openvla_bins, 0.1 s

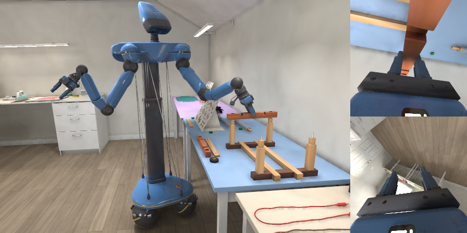R -764 -146 1445, -62 74 -25, 77 64 -1, 60. L 492 -20 1425, 50 83 23, -8 -22 97, 32. Base. Camera 1371, -3 -97 -23

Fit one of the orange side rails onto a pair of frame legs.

128 128 128 128 128 128 164 128 130 129 128 129 128 59 128 128 128
